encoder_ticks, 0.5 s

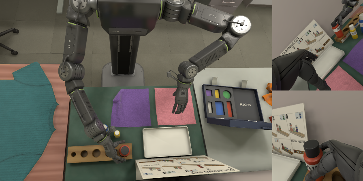R joints 54 17 -55 52 75 -32 30, 695 -33 911, 2 72 -69, 100 -3 0, 76, tips 13 -5 105, 20 84 106, 5 84 106, -8 34 55, -18 33 49. L joints 102 71 -120 130 -141 52 -109, 475 238 991, 10 -1 -100, -99 14 -10, 81, tips 13 10 103, 18 -89 104, 3 -90 105, -11 -90 102, -24 -88 86. Torso joints 771. Base. Camera 718 -54 1814, -36 11 -93, 5 99 9
2665,2240,1420,2645,2902,1685,2385,76,13,-5,105,20,84,106,5,84,106,-8,34,55,-18,33,49,3214,2851,687,3528,448,2644,813,81,13,10,103,18,-89,104,3,-90,105,-11,-90,102,-24,-88,86,771,0,0,2048

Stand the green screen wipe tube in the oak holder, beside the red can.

2700,2365,1432,2822,2869,1572,2484,77,13,-5,105,20,84,106,5,85,106,-8,34,55,-18,33,50,3214,2851,687,3529,448,2645,814,81,13,10,103,18,-89,104,3,-90,105,-11,-90,102,-24,-88,86,771,0,0,2048
